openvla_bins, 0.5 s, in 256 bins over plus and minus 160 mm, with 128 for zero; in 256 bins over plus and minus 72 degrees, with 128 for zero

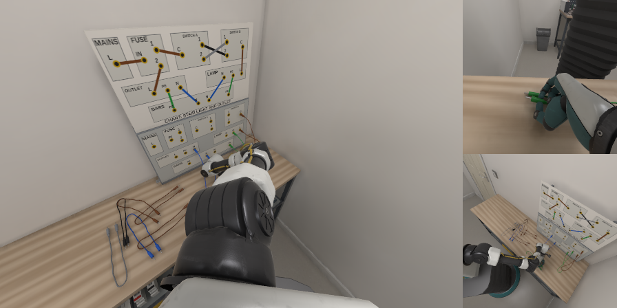R 65 200 858, 51 50 70, 32 65 -69, 0, tips 17 36 106, 19 56 108, 7 44 65, -10 41 58, -21 40 52. Base. Head -84 43. Camera 749, 0 -73 -68

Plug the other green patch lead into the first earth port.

104 103 113 156 153 135 0 128 128 128 128 128 128 128 129 127 128 129 127 128 129 127 128 128 128 128 128
